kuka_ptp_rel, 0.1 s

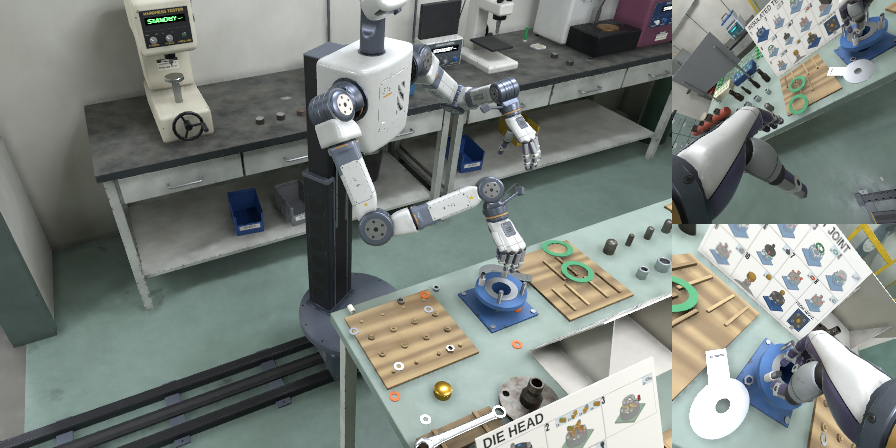R joints 33 12 -39 95 -4 -95 59, 593 -119 912, 0 -1 -100, 91 -42 1, 14, tips 15 26 124, 15 68 125, 6 43 74, -10 40 65, -21 39 59. L joints 10 49 -6 132 49 -85 17, 448 263 1017, 0 0 -100, -94 34 0, 96, tips 15 12 123, 21 -106 124, 4 -106 125, -13 -107 122, -28 -104 102. Torso joints 777. Base. Camera 853 -1280 1906, -47 64 -61, 81 59 -1

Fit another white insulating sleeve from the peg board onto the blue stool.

R: PTP_REL {A1 -1.17, A2 2.41, A3 -0.26, A4 3.73, A5 0.83, A6 -0.54, A7 -1.91}
R: GRIP(14.5)
L: PTP_REL {A1 0.08, A2 -0.03, A3 -0.08, A4 0.04, A5 -0.06, A6 -0.07, A7 0.06}
